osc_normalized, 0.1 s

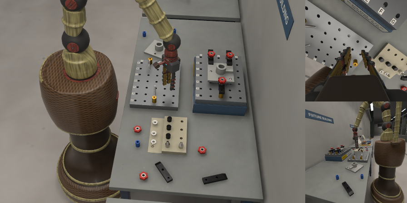R 477 12 129, -1 1 -100, 57 -82 -2, 37. Base. Camera 494 -1280 1427, -5 67 -74, 100 8 0

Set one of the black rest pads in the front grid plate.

[0.019, -0.169, -0.031, 0.000, 0.000, 0.000, 0.43, 0.000, 0.000, 0.000]
